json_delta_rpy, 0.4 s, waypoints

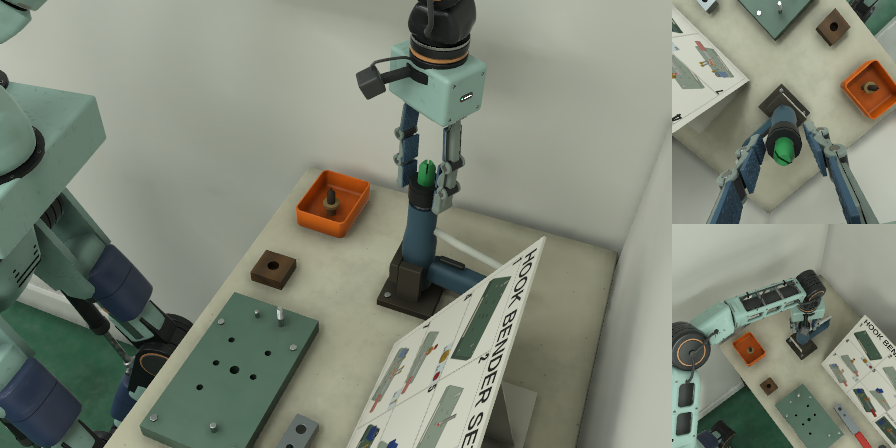R 599 97 201, 0 0 -100, -80 61 0, 54. Base. Camera 682 -602 791, -20 70 -69, 96 27 0

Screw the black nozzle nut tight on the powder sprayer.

{"arm": {"position": {"x": 0.6, "y": -0.5, "z": 0.5}, "rotation": {"roll": 0.3, "pitch": 0.4, "yaw": 51.8}}}
